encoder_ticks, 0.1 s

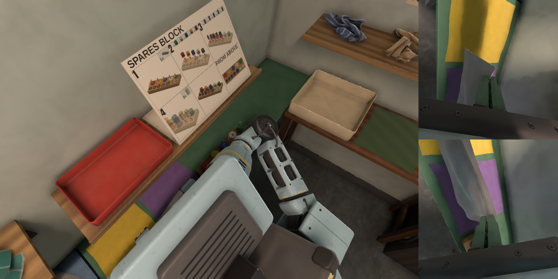R joints 142 32 -79 131 -104 102 5, 466 -100 191, 62 0 -79, 79 1 62, 2. L joints 146 31 -82 131 78 -99 8, 460 93 191, 62 0 -79, 79 1 62, 2. Torso joints 266. Base. Camera 195 27 969, 38 -38 -84, -76 -64 -6
3667,2412,1153,3537,863,3203,2106,2,3706,2401,1119,3540,2930,919,2144,2,266,0,0,2048

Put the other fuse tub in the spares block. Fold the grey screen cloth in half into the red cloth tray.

3668,2412,1153,3536,864,3203,2106,0,3706,2401,1119,3540,2930,919,2144,3,266,0,0,2048
